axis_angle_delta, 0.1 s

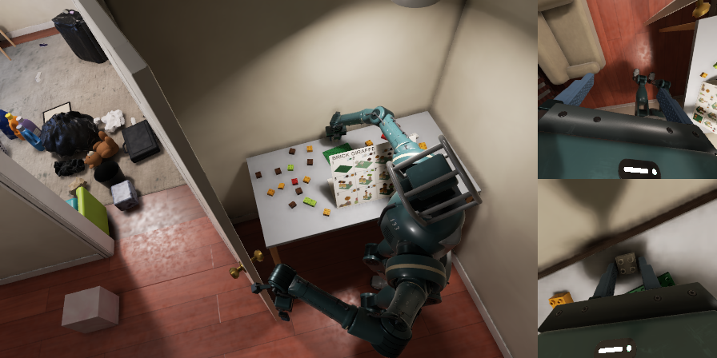R 400 -685 25, 6 -26 -96, -97 -24 0, 39. L 431 367 491, 0 0 -100, 0 -100 0, 110. Base. Camera 271 639 1625, 23 -52 -82, -97 -21 -14

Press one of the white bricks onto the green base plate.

right position: 0.0 0.0 -0.3; gripper: 0.0
left position: 0.0 0.0 0.0
base: 0.0 0.0 0.0
